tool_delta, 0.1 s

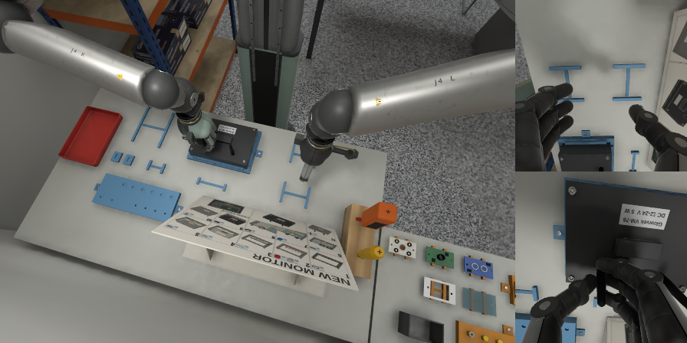R -180 703 359, 1 100 1, 100 -1 -7, 7, tips 0 -13 144, 23 4 145, 0 12 147, -23 2 145. L 130 659 267, 1 100 1, -36 1 -93, 69, tips 0 44 145, 23 -43 147, 0 -43 147, -23 -43 147. Base. Camera 789, -2 94 35, 100 2 0

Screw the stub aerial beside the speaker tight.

R497499500500500554493t500504499i500499500m500487495r500500500 L500500500500500500501t500500500 B500500500
